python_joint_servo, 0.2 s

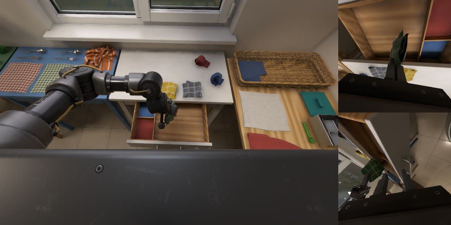R joints 13 44 -116 109 60 -12 -38, 229 -141 807, 64 60 -48, -65 10 -75, 37. L joints 61 10 -94 103 -71 -47 151, 437 -6 886, 31 -22 -92, 38 92 -10, 3. Torso joints 862. Base. Head 0 64. Camera 112 -1 1536, 43 0 -90, 0 -100 0
right.servo_j([0.219, 0.760, -2.029, 1.905, 1.042, -0.201, -0.660])
right.gripper.move(0.037)
left.servo_j([1.071, 0.176, -1.633, 1.802, -1.233, -0.827, 2.643])
left.gripper.move(0.003)
torso.move(0.862)
base.move(0.000, 0.000, 0.000)
head.move(0.001, 1.121)

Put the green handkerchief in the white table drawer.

right.servo_j([0.282, 0.840, -2.049, 2.008, 0.986, -0.268, -0.528])
left.servo_j([1.059, 0.138, -1.623, 1.737, -1.217, -0.842, 2.675])
left.gripper.move(0.004)
